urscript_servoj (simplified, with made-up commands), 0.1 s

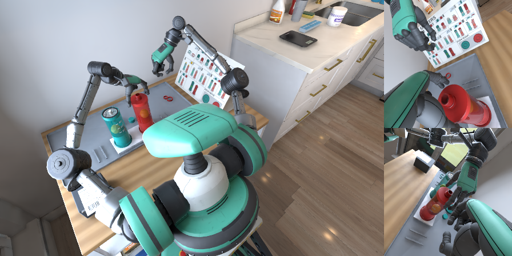R joints 133 38 -71 65 123 -102 -41, 572 -167 276, -1 0 -100, 9 100 -1, 5, tips 17 32 106, 18 62 108, 7 43 74, -10 41 66, -22 39 59. L joints 125 23 -67 77 106 -84 -13, 570 -18 223, 0 0 -100, -28 96 0, 91, tips 15 6 124, 24 -100 125, 6 -99 125, -10 -40 64, -22 -39 58. Torso joints 82. Base. Camera -116 193 786, 53 -39 -75, -61 -79 -2
right: servoj([2.3258, 0.6641, -1.2346, 1.1264, 2.1459, -1.7787, -0.7206])
right: rq_move(241)
right: set_thumb([0.017, 0.032, 0.106])
right: set_index([0.018, 0.062, 0.108])
right: set_middle([0.007, 0.043, 0.074])
right: set_ring([-0.010, 0.041, 0.066])
right: set_little([-0.022, 0.039, 0.059])
left: servoj([2.1827, 0.4032, -1.1700, 1.3417, 1.8552, -1.4672, -0.2293])
left: rq_move(14)
left: set_thumb([0.015, 0.006, 0.124])
left: set_index([0.024, -0.100, 0.125])
left: set_middle([0.006, -0.099, 0.125])
left: set_ring([-0.010, -0.040, 0.064])
left: set_little([-0.022, -0.039, 0.058])
set_torso([0.082])
set_base([0.000, 0.000, 0.0000])

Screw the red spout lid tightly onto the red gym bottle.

right: rq_move(240)
right: set_thumb([0.017, 0.033, 0.106])
right: set_index([0.017, 0.062, 0.108])
right: set_middle([0.006, 0.043, 0.074])
right: set_little([-0.021, 0.039, 0.059])
left: servoj([2.2467, 0.4577, -1.2455, 1.5042, 1.6774, -1.4029, 0.2511])
left: rq_move(16)
left: set_index([0.024, -0.099, 0.125])
left: set_ring([-0.010, -0.040, 0.066])
left: set_little([-0.022, -0.040, 0.059])
set_base([0.000, 0.000, 0.0004])
